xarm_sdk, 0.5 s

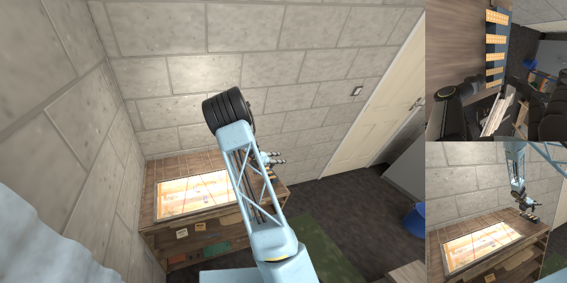R 717 -191 105, 13 -57 -81, 19 -79 58, 46, tips 0 -36 176, 30 125 157, 0 33 178, -30 118 163. Base. Camera 27 199 885, 79 -4 -61, -5 -100 0
arm.set_servo_cartesian([717.0, -191.1, 104.8, 144.3, 0.3, 13.4])
arm.set_gripper_position(254)
arm.move_thumb(0.0, -36.0, 175.7)
arm.move_index(30.3, 124.6, 157.0)
arm.move_middle(0.0, 32.8, 177.9)
arm.move_ring(-30.3, 117.8, 163.0)
base.move(0.0, 0.0, 0.0)

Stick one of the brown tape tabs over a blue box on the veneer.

arm.set_servo_cartesian([720.7, -202.2, 73.6, 144.4, -0.5, 12.7])
arm.set_gripper_position(165)
arm.move_thumb(0.0, -28.2, 175.6)
arm.move_index(30.3, 124.4, 157.2)
arm.move_middle(0.0, 23.8, 177.9)
arm.move_ring(-30.3, 124.7, 156.6)
